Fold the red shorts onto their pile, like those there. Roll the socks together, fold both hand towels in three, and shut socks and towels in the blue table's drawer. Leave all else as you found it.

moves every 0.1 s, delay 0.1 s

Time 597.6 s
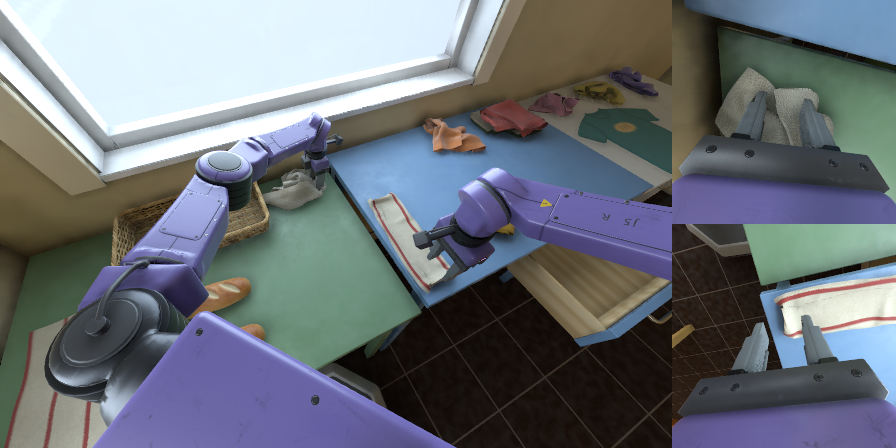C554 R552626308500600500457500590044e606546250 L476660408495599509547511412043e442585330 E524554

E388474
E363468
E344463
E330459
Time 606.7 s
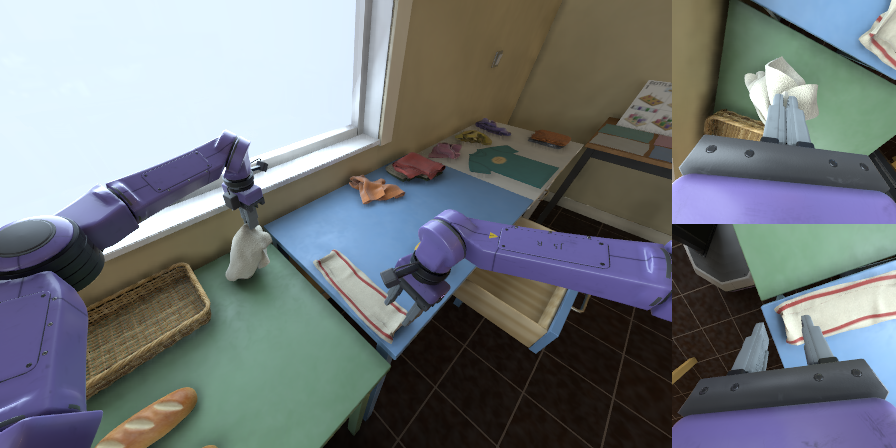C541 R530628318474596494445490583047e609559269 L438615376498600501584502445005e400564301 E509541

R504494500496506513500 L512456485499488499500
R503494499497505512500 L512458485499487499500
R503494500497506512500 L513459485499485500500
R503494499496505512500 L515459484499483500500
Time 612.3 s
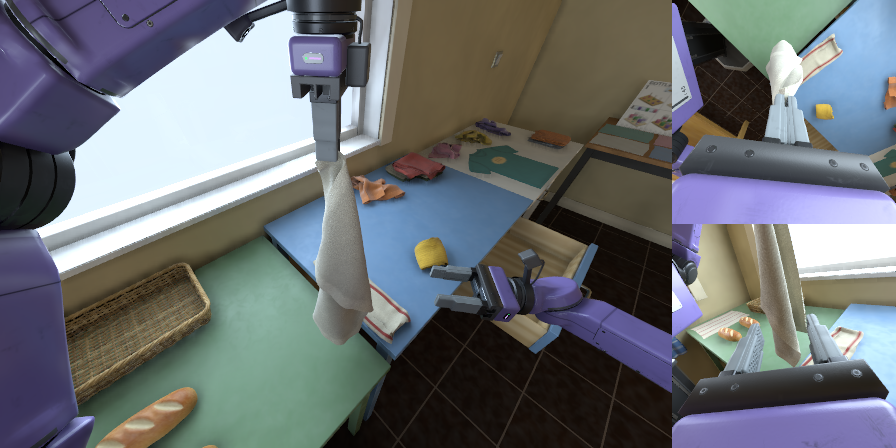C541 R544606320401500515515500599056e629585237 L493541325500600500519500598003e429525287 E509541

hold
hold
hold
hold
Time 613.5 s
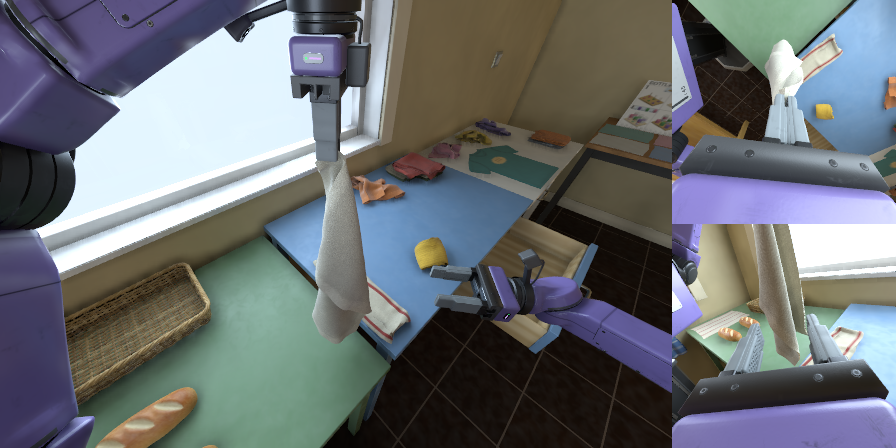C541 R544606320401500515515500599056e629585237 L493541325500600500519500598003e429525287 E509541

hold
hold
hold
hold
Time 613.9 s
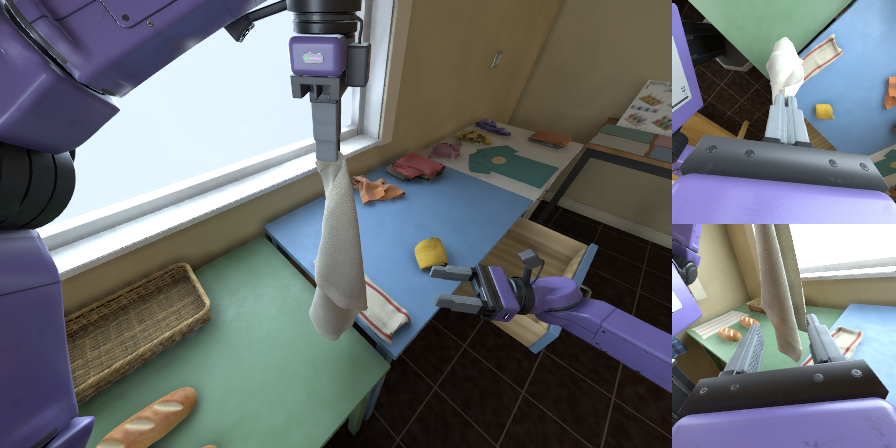C541 R544606320401500515515500599056e629585237 L493541325500600500519500598003e429525287 E509541

hold
hold
hold
hold
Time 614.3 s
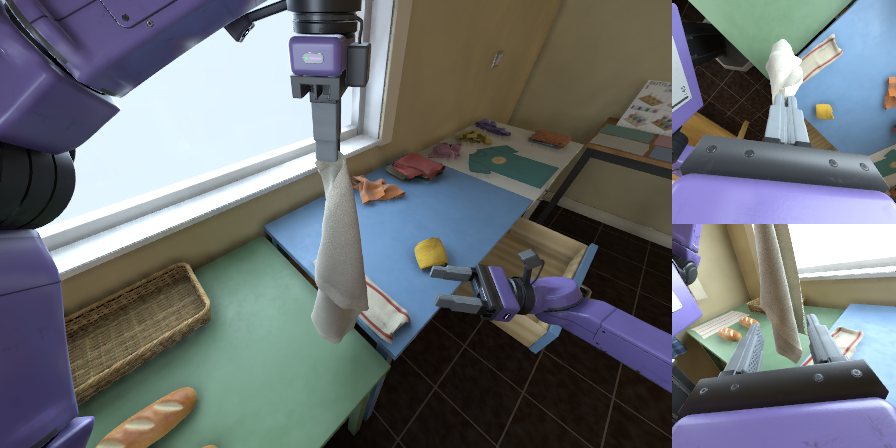C541 R544606320401500515515500599056e629585237 L493541325500600500519500598003e429525287 E509541

hold
hold
hold
hold
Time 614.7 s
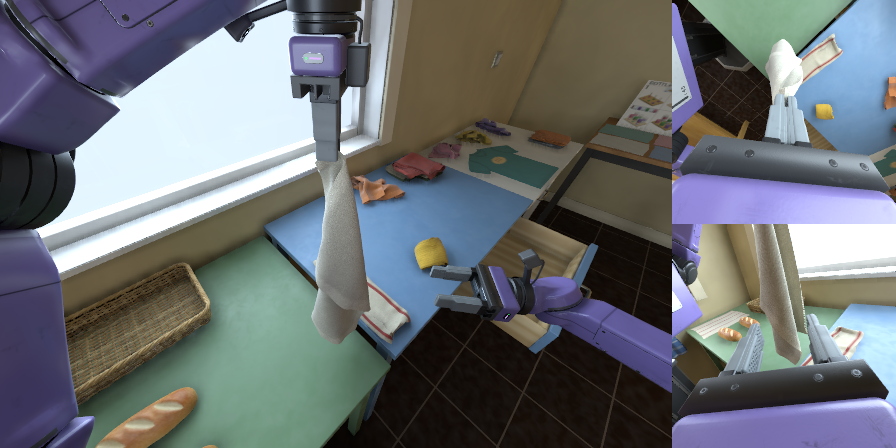C541 R544606320401500515515500599056e629585237 L493541325500600500519500598003e429525287 E509541

hold
hold
hold
hold
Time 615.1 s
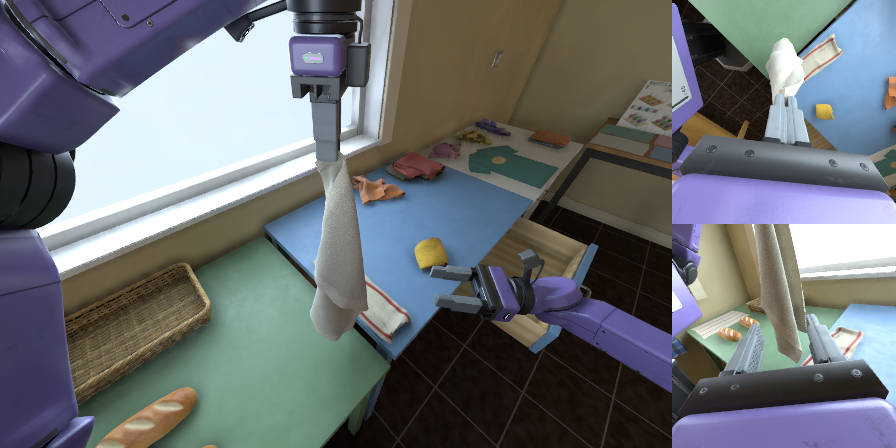C541 R544606320401500515515500599056e629585237 L493541325500600500519500598003e429525287 E509541

hold
hold
hold
hold
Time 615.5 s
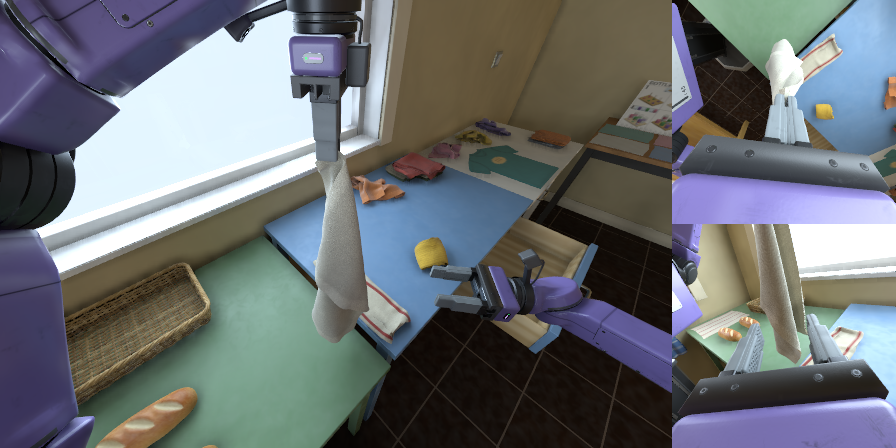C541 R544606320401500515515500599056e629585237 L493541325500600500519500598003e429525287 E509541

hold
hold
hold
hold
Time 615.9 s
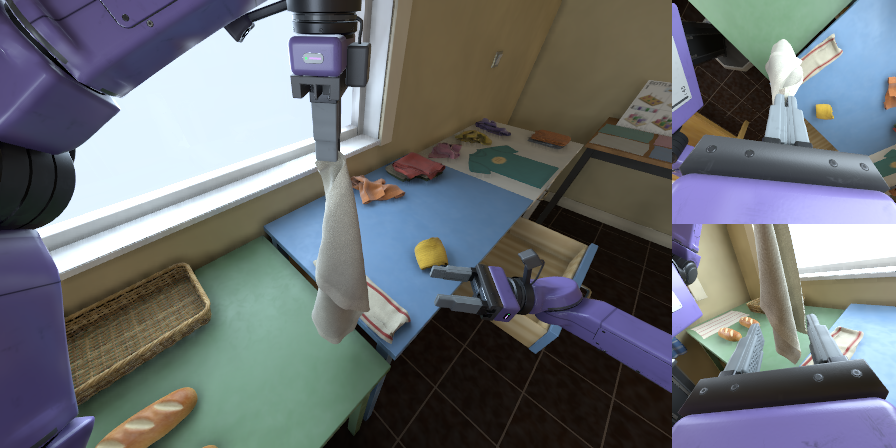C541 R544606320401500515515500599056e629585237 L493541325500600500519500598003e429525287 E509541

hold
hold
hold
hold
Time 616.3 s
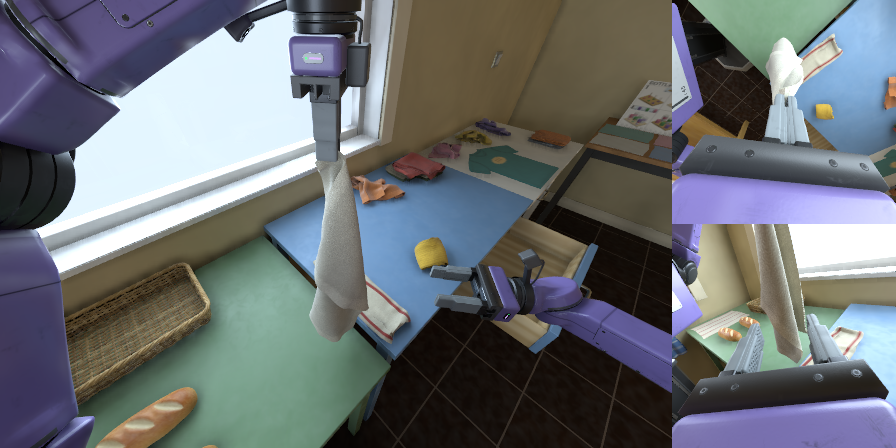C541 R544606320401500515515500599056e629585237 L493541325500600500519500598003e429525287 E509541

R497503503500499499500
R493506507500497498497
R488511512500494496500
R485514517500492495497e490509532 L500500500
R481518521500490494500e486510539
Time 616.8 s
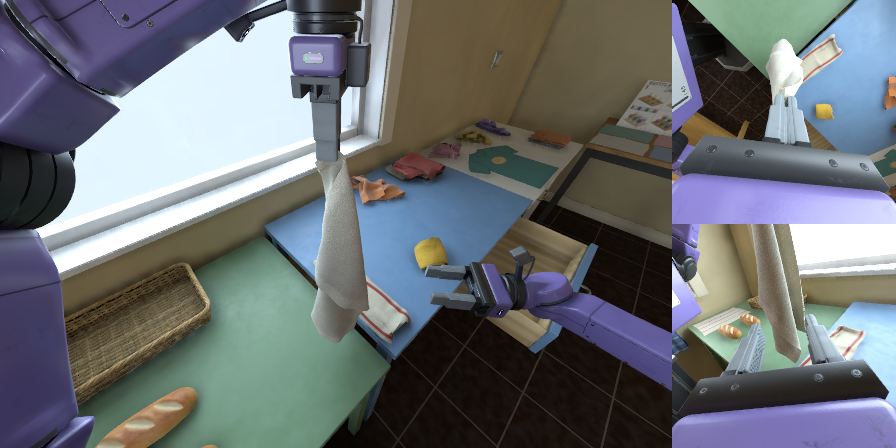C541 R541609323401503509509499600051e627586243 L493541325500600500519500598003e429525287 E509541

R479520524500489493500e481509546
R478521526501488493500e477509548
R477522526501488493495e474512546
R477522526501488493500e471509545
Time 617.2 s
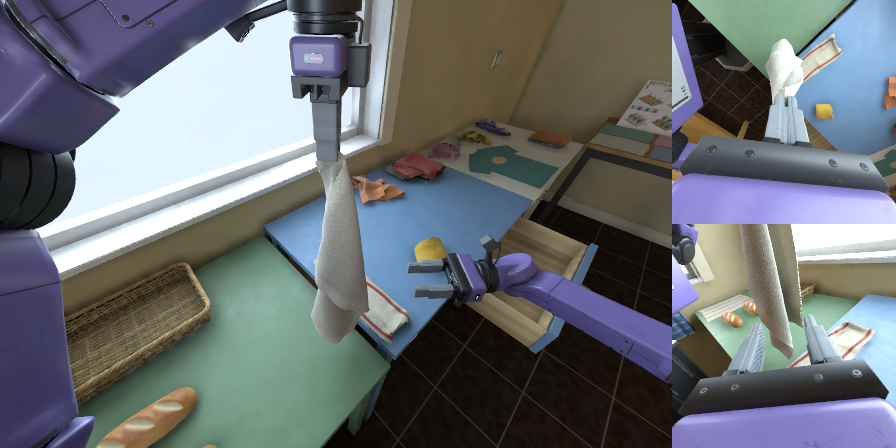C541 R535615330400510498498499600046e622588254 L493541325500600500519500598003e429525287 E509541

R477523526500489492500e467507546
R478522526500489492500
R478522526501489492496
R479521524501489493500
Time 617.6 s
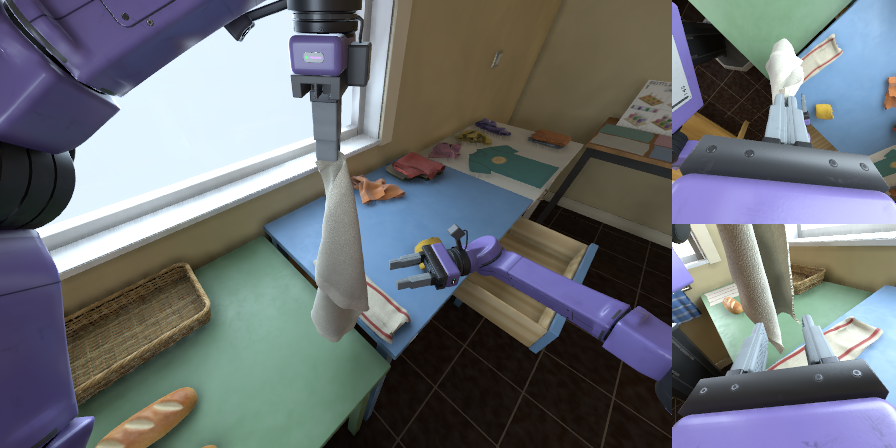C541 R527623339403518484483499599042e609591272 L493541325500600500519500598003e429525287 E509541

R481519522501490493500
R484516518500492494500
R488512514500494495500
R493507509
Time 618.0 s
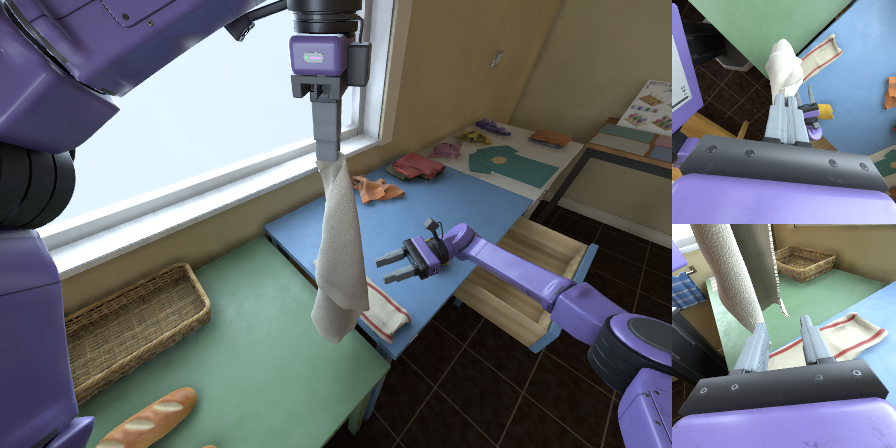C541 R522628345407525474473500596042e597592282 L493541325500600500519500598003e429525287 E509541

R496503504501498499500
R499501501
hold
hold
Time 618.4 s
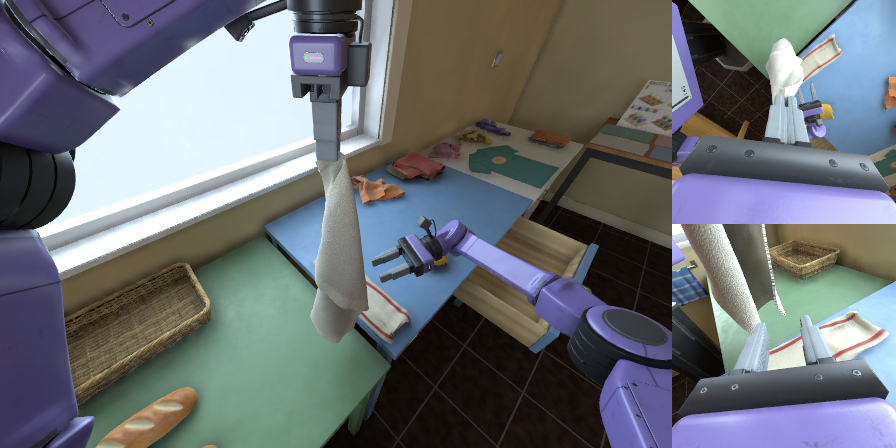C541 R521629346407526473471500596042e594592284 L493541325500600500519500598003e429525287 E509541

hold
R497501498
R494502496500500500497
R489504494
R485506492
R481507490
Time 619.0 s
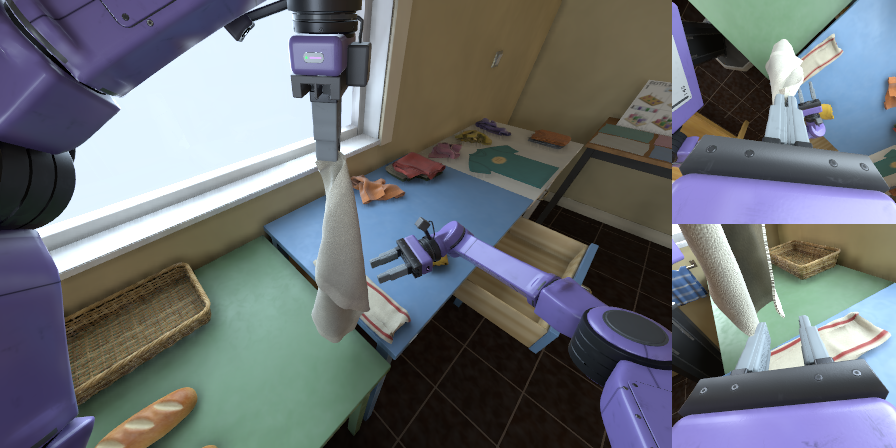C541 R519630345407526472471500596039e594593283 L493541325500600500519500598003e429525287 E509541

R479508489
R478508489
R477508489500500500497
R477508490
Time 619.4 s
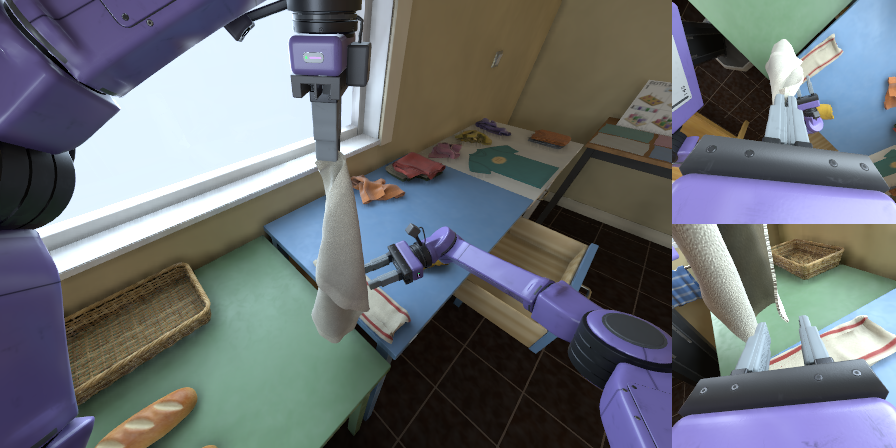C541 R512633342407526472471500596039e594594283 L493541325500600500519500598003e429525287 E509541

R476507490
R476507491
R475507491500500500497
R476507492
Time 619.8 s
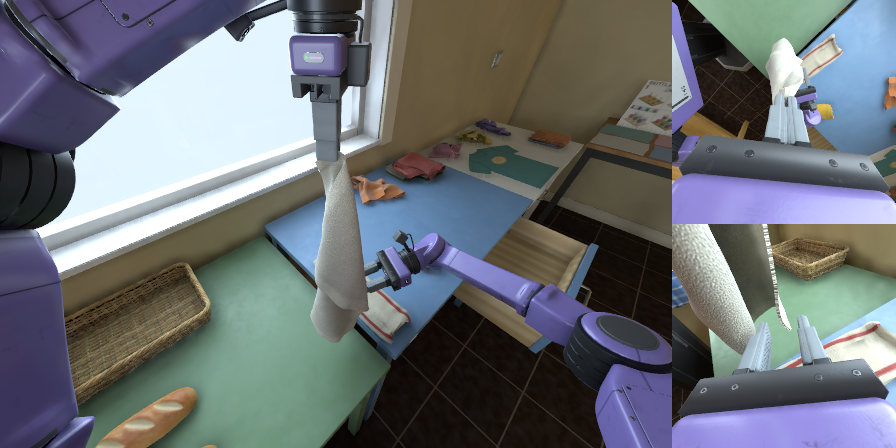C541 R506635339407526472471500596036e594596283 L493541325500600500519500598003e429525287 E509541

R478506493
R482505496
R486503497
R491502498
